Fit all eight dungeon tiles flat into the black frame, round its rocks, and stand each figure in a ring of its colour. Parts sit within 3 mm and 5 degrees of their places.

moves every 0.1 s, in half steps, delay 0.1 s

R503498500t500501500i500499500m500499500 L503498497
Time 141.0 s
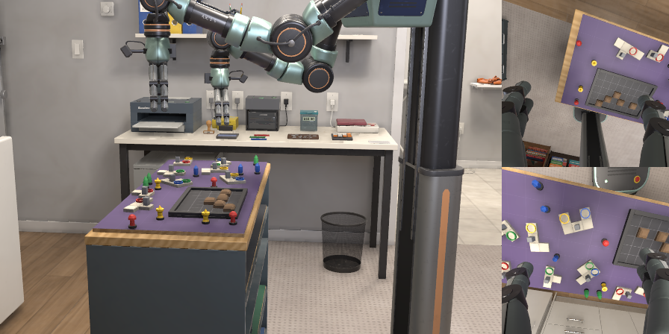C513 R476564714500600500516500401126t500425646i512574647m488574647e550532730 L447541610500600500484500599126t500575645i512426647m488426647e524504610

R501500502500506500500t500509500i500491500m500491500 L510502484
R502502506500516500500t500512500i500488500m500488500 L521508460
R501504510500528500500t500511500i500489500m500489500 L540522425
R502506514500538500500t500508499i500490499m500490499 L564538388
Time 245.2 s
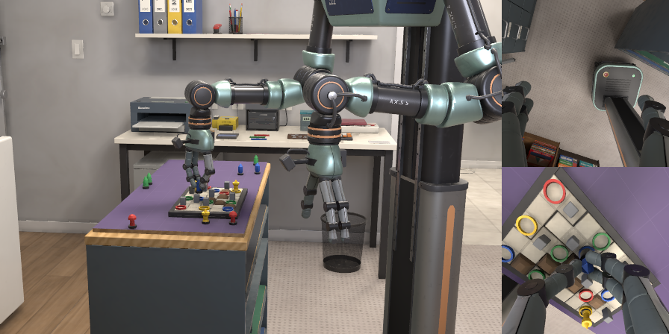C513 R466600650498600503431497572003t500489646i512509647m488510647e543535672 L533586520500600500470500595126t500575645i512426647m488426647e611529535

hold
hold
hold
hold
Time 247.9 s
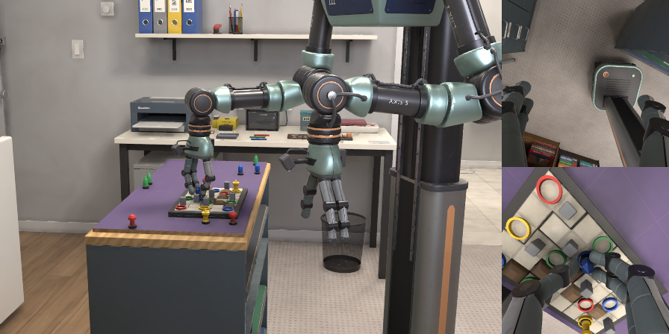C513 R466604650498600502431497572016t500482646i512515647m488516647e542535672 L533586521500600500470500595126t500575645i512426647m488426647e611529535

Ri500504500m500503500
Rt500499500
R503494500
R503490500
R501480502
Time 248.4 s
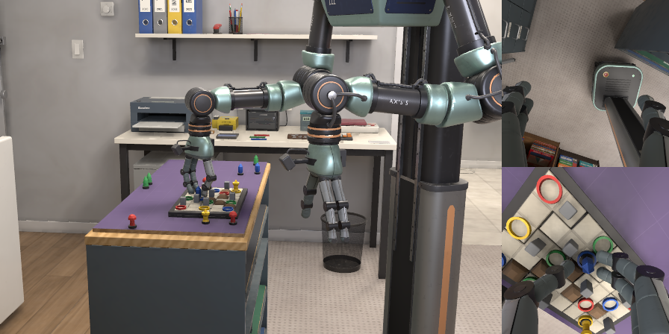C513 R466604650498600502431497572026t500478645i512521647m488521647e542536672 L533586521500600500470500595126t500575645i512426647m488426647e611529535

R501468502
R501460502
R503460500
R503468500
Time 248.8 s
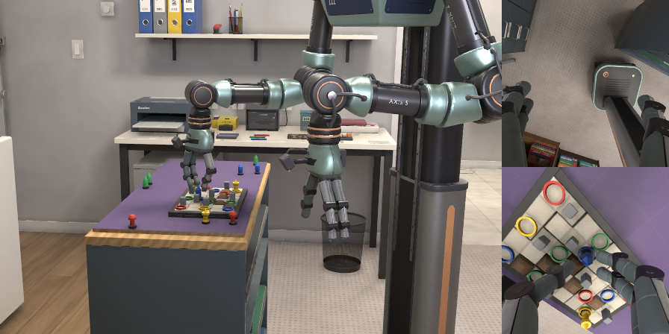C513 R466598650498600502431497572026t500478645i512521647m488521647e543535673 L533586521500600500470500595126t500575645i512426647m488426647e611529535

hold
R501496502
hold
R501498502
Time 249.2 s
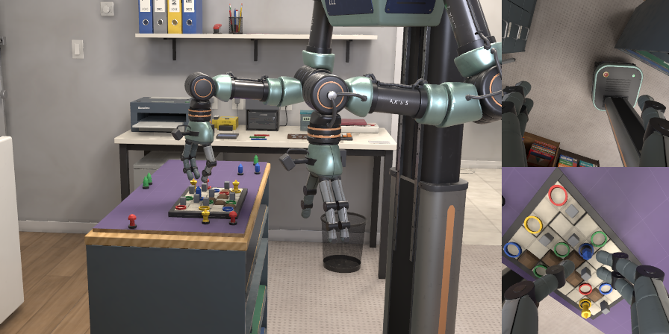C513 R466594650498600502431497572026t500478645i512521647m488521647e543535673 L533586521500600500470500595126t500575645i512426647m488426647e611529535

B500497497
B498489488
B495477475
B491464461
B489453449
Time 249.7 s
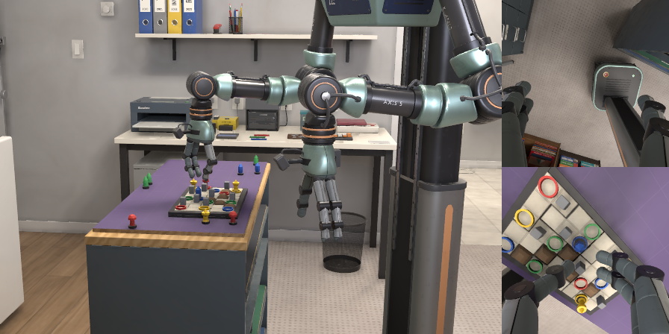C513 R467594657498600503433496574026t500478645i512521647m488521647e544535679 L529586525500600501473499596126t500575645i512426647m488426647e608529538

B486444440
B484437432
B483435429
B482434426
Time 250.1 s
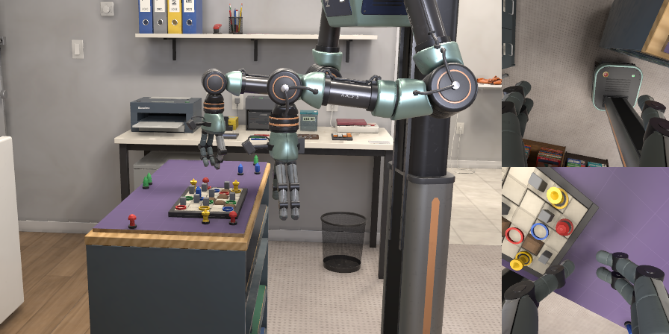C513 R474594699498600503446497584026t500478645i512521647m488521647e555535707 L515586559500600500489500599126t500575645i512426647m488426647e595529557

B483438430
B484442434
B486447440
B489456451
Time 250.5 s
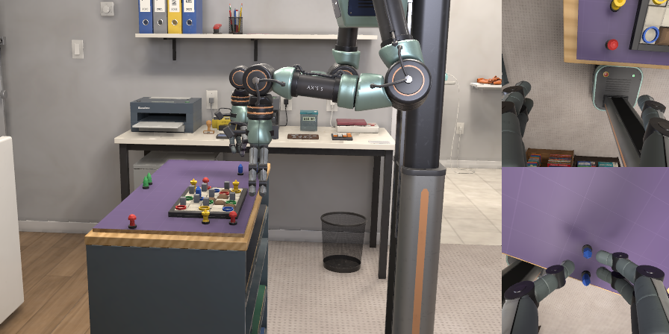C513 R493594746499600503464497593026t500478645i512521647m488521647e574535737 L505586601500600499509500600126t500575645i512426647m488426647e582529583

B492465462
B495479477
B498491490
hold
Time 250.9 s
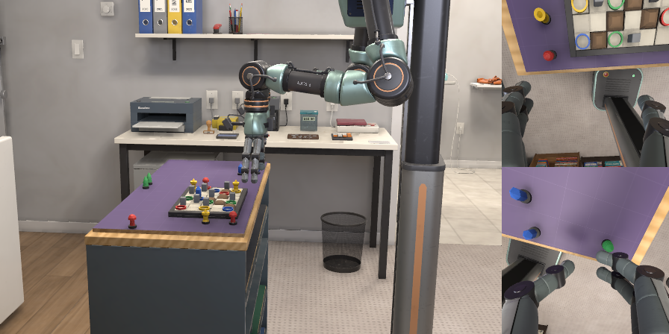C513 R509595772499600502475498597026t500478645i512521647m488521647e587535753 L503585626500600499521501598126t500575645i512426647m488426647e578529599

hold
hold
hold
hold
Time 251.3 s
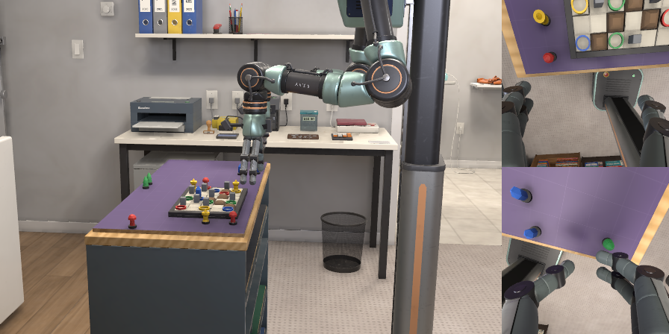C513 R508594770499600503475497597026t500478645i512521647m488521647e587535753 L502586624500600500521500598126t500575645i512426647m488426647e577529599

hold
hold
hold
hold
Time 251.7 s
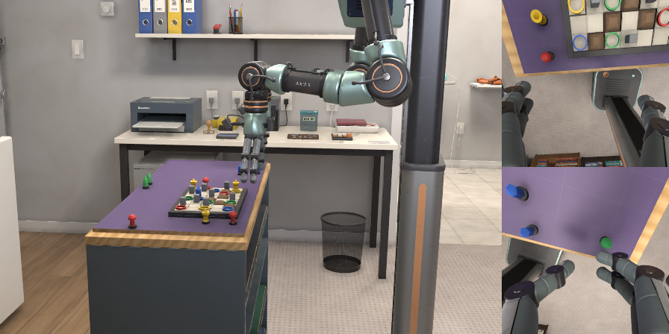C513 R509594772499600503475497597026t500478645i512521647m488521647e587535753 L503586626500600500521500598126t500575645i512426647m488426647e578529599

R492504515500510500500
R484512533500520500500
R479526543500524500500
R479536540501524502500
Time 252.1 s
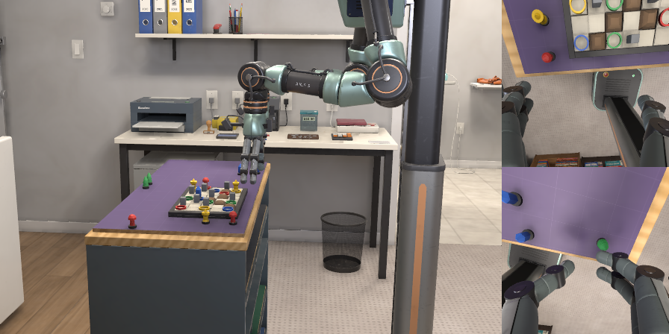C513 R507595774500600503482497598026t500478645i512521647m488521647e585535756 L503586625500600500521500598126t500575645i512426647m488426647e578529599

R488526526501516502500
hold
R502498499
R503498497
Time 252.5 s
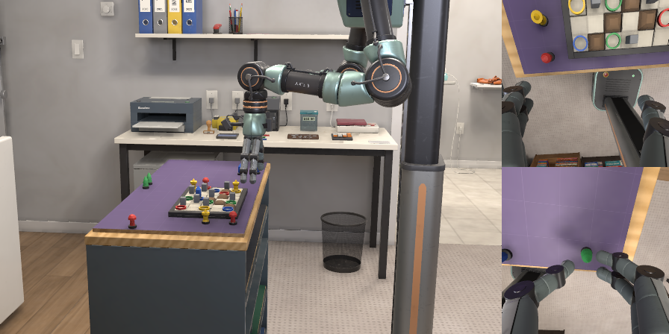C513 R504601780500600503493497600026t500478645i512521647m488521647e581534759 L503586626500600500521500598126t500575645i512426647m488426647e578529599

R502502499500500500500t500504500i500496500m500495500
R503516500t500505500i500495500
R504532502t500505500i500495500m500494500
R504532502t500505500i500495500m500494500
